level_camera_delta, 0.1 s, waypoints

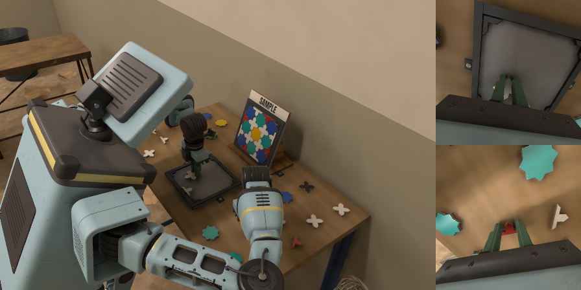R 102 859 706, 0 100 0, 94 0 34, 30. L -82 849 955, 0 100 0, 55 0 -84, 15. Base. Camera 878, 0 60 80, 100 0 0

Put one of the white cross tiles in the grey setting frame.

R501503500500501500500 L500501500501500501495 B500500500
